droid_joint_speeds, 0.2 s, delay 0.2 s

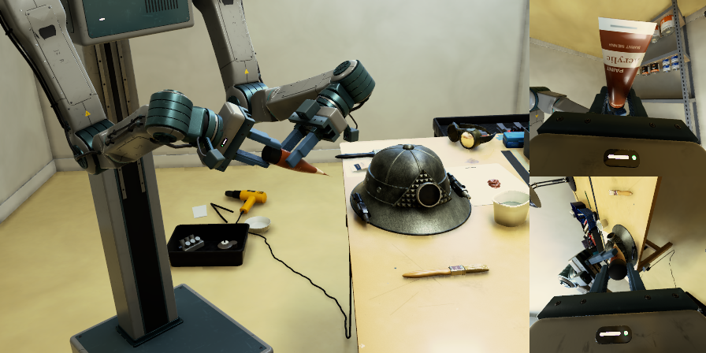R joints 16 -9 99 48 -95 -136, 575 -7 271, 17 84 -52, -39 -43 -82, 33. L joints 22 -4 88 56 -103 -82, 582 30 251, -5 -85 -53, 99 -12 11, 36. Torso joints 887. Camera 1359 -632 648, -73 57 -39, 64 77 -7

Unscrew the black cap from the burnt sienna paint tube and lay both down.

[-0.01, 0.02, 0.03, 0.03, 0.00, -0.33, 1.00, 0.02, 0.00, -0.03, 0.00, -0.03, 0.03, 0.69, 0.000]
